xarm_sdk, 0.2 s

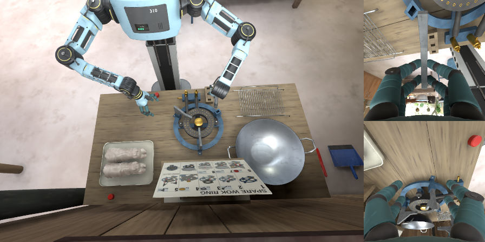R 448 -39 931, 9 33 -94, -97 26 0, 84, tips 18 -50 131, 19 50 131, -19 50 131, -19 -49 131. L 382 349 961, -48 11 -87, -23 -97 1, 4, tips 19 10 129, 19 -11 131, -19 -10 130, -19 11 130. Base. Camera 887 175 1831, -35 -4 -93, 3 100 -5
right.set_servo_cartesian([448.2, -39.0, 931.2, -179.9, 19.9, -104.9])
right.set_gripper_position(637)
right.move_thumb(18.5, -49.8, 131.2)
right.move_index(18.6, 50.1, 131.1)
right.move_middle(-18.6, 49.9, 131.2)
right.move_ring(-18.6, -49.3, 131.4)
left.set_servo_cartesian([382.1, 349.1, 961.2, 179.6, 29.6, -13.5])
left.set_gripper_position(32)
left.move_thumb(18.5, 9.8, 129.4)
left.move_index(18.6, -10.6, 130.6)
left.move_middle(-18.6, -9.9, 130.1)
left.move_ring(-18.6, 10.6, 129.7)
base.move(0.0, 0.0, 0.0)

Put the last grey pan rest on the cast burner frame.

right.set_servo_cartesian([448.1, -39.0, 931.3, -180.0, 19.9, -104.9])
right.set_gripper_position(641)
right.move_thumb(18.4, -50.0, 131.2)
right.move_index(18.6, 50.4, 131.1)
right.move_middle(-18.6, 50.3, 131.2)
right.move_ring(-18.6, -49.6, 131.4)
left.set_servo_cartesian([422.1, 350.0, 965.6, 180.1, 29.7, -38.9])
left.set_gripper_position(0)
left.move_thumb(18.5, -26.7, 100.0)
left.move_index(18.6, 38.3, 75.6)
left.move_middle(-18.6, 38.2, 77.5)
left.move_ring(-18.6, -36.2, 78.8)
base.move(0.1, 0.1, 0.0)
